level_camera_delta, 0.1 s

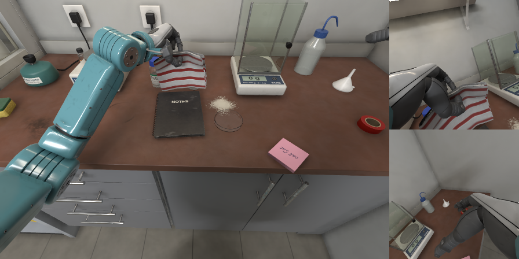R 318 112 284, -25 58 77, 97 18 18, 96, tips 15 -12 123, 21 106 124, 4 106 125. L -39 248 531, 51 75 42, -3 50 -86, 10, tips 18 -25 110, 19 -52 107, 6 -48 66. Camera 1308, 0 74 67, 100 0 0

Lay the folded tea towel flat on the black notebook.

R500500500 L499504492500500500490t498491493i503512492m500501500
